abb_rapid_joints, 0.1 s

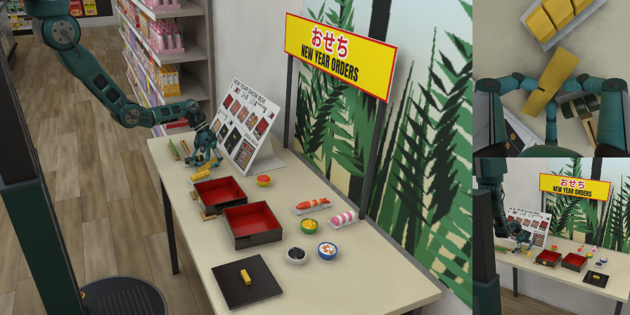R joints -14 23 62 -40 -76 -100, 525 39 7, 0 0 -100, -50 86 0, 43, tips 0 -31 137, 25 15 135, -25 14 135. Torso joints 813. Base. Camera 23 -1230 810, 39 78 -49, 89 -46 -2
MoveAbsJ [-13.7,22.8,62.0,-39.5,-75.6,-99.6], vmax, fine, tool0;
g_MoveTo 42.9;
Set_thumb [0.0,-31.5,136.6];
Set_index [25.2,14.5,135.5];
Set_middle [-24.9,14.4,135.3];
Set_torso [813.4];
Set_base [0.0,0.0,0.0];

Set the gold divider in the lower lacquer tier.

MoveAbsJ [-13.7,22.4,65.1,-39.1,-77.7,-101.3], vmax, fine, tool0;
g_MoveTo 27.4;
Set_thumb [0.0,-24.5,133.6];
Set_index [21.2,11.5,133.5];
Set_middle [-20.9,11.4,133.3];
